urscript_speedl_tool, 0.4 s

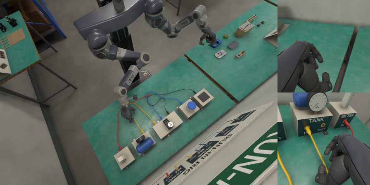R -140 927 190, 35 93 -7, -18 0 -98, 14, tips 17 26 106, 17 68 108, 6 44 74, -10 40 66, -21 39 59. L 414 775 667, -8 93 -36, -98 0 20, 14, tips 17 -26 107, 17 -67 108, 6 -43 74, -10 -40 66, -22 -39 59. Base. Camera 1004, -10 92 38, 99 11 0

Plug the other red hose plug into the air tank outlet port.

speedl(in_tool([0.076, -0.201, 0.032, 0.28, 0.01, -0.73]), a=5) # right
rq_move(217) # right
set_thumb([0.000, 0.000, 0.000]) # right
set_index([0.000, 0.000, 0.000]) # right
set_middle([0.000, 0.000, 0.000]) # right
set_ring([0.000, 0.000, 0.000]) # right
set_little([0.000, 0.000, 0.000]) # right
speedl(in_tool([0.000, 0.000, 0.000, 0.00, 0.00, 0.00]), a=5) # left
rq_move(218) # left
set_thumb([0.000, 0.000, 0.000]) # left
set_index([0.000, 0.000, 0.000]) # left
set_middle([0.000, 0.000, 0.000]) # left
set_ring([0.000, 0.000, 0.000]) # left
set_little([0.000, 0.000, 0.000]) # left
set_base([0.000, 0.000, 0.000])
